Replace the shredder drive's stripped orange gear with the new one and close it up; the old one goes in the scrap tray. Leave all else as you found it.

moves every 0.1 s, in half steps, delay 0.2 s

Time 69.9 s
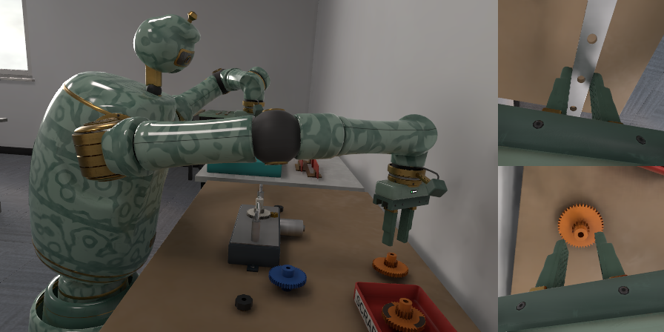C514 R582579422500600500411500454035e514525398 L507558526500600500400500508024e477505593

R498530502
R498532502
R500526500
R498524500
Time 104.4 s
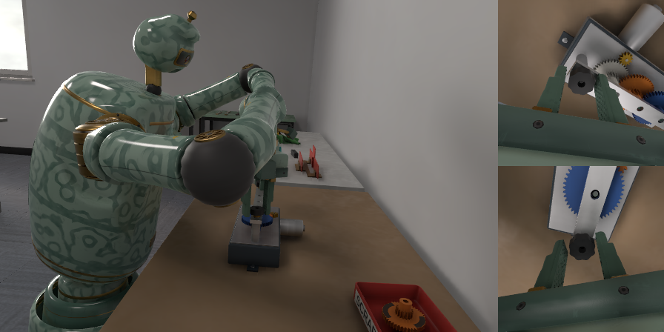C514 R510570427500600500588500547037e494529358 L514571478500600500536500407036e505501548

R498498500500390500500 L498498500500390500500
R498498500502392500500 L498498500500392498500
R498498500502390500500 L498500500500392498500e498496498
R500498500500390500500e493478497 L500500500500392500500
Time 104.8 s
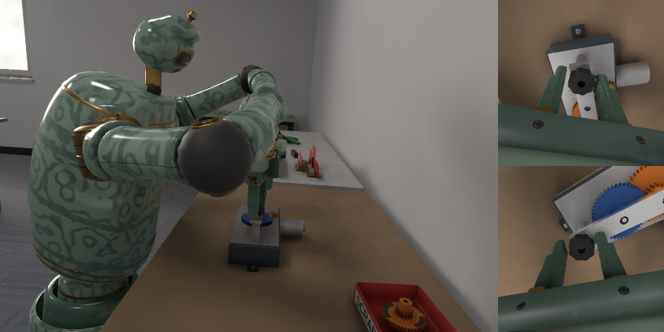C514 R510570427500600500525500597037e493526358 L514571478500600500593500463036e505502549

R500498500500392500500 L500498500500392500500
R498498500500390500500 L498498500500390500500
R498500500500390500500 L498500500500390500500
R500500500502392500500 L500500500500390500500
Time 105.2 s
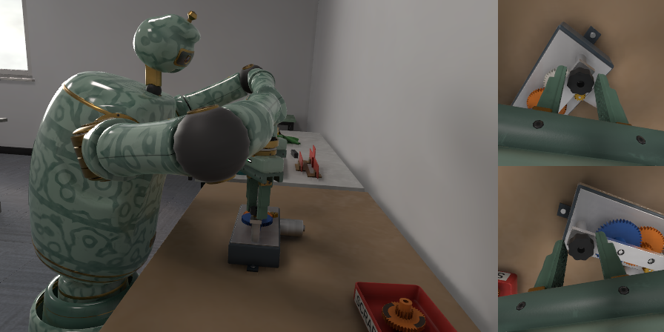C514 R510570427500600500446500584037e492522358 L514571478500600500590500543036e505501549

R500498500502390500500 L498498500500390500500
R498498500500390500500 L498498498500392500500
R498498500500392500500 L498498500502392500500
R498500500500392500500 L500500500502390500500
